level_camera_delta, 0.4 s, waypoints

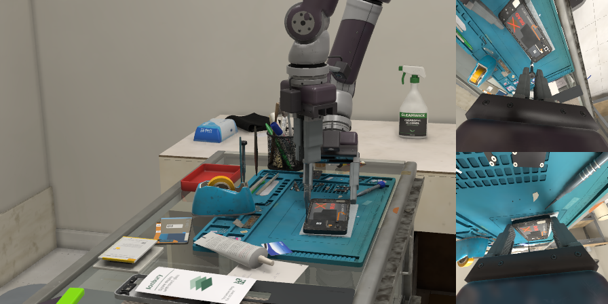R 177 462 1357, -12 80 -59, 98 0 -19, 74. L 124 346 1239, 0 100 0, 52 0 -85, 14. Base. Camera 486, -1 26 96, 100 3 0

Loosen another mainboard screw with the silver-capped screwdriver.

R500500500500500500494 L500501498500601500486 B500500500
